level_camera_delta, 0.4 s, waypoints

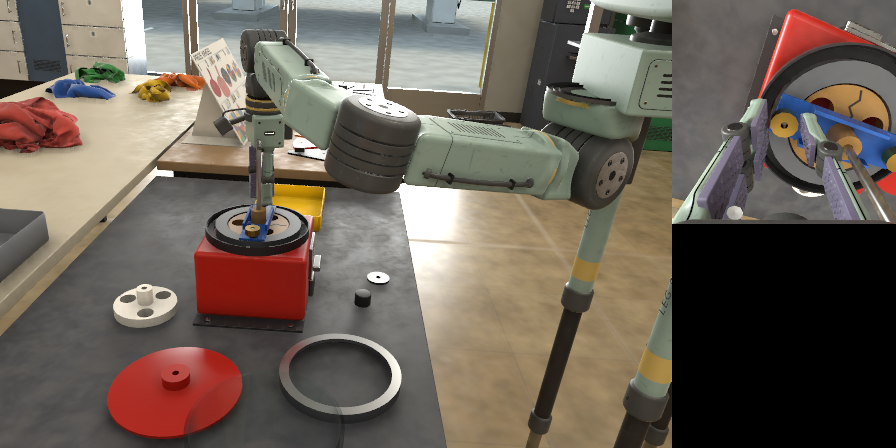R -109 376 943, 0 100 0, 32 0 -95, 29. Base. Camera 554, 2 42 91, 100 -6 0

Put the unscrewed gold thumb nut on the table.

R500500499500598501487
